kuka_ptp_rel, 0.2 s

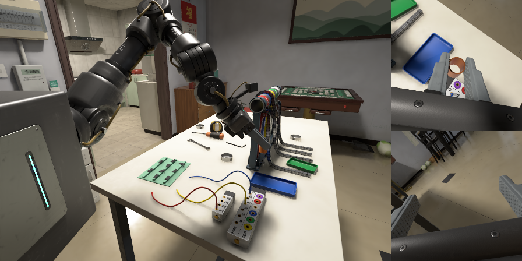R joints 12 8 42 30 -74 7 158, 520 -270 461, 85 52 -7, 46 -80 -39, 110. L joints -21 135 17 136 -37 -25 -19, 519 377 945, 73 5 -68, 6 -100 -1, 21. Torso joints 550. Base. Camera 409 -133 1166, -15 93 -35, 99 15 -2

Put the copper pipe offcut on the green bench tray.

R: PTP_REL {A1 0.43, A2 0.68, A3 -0.74, A4 -1.74, A5 0.04, A6 0.97, A7 -0.64}
L: PTP_REL {A1 -0.07, A2 0.47, A3 0.21, A4 0.13, A5 -0.12, A6 -0.03, A7 0.51}
L: GRIP(0.0)
SET_base({forward 52.6, left -1.5, turn_left -3.38})
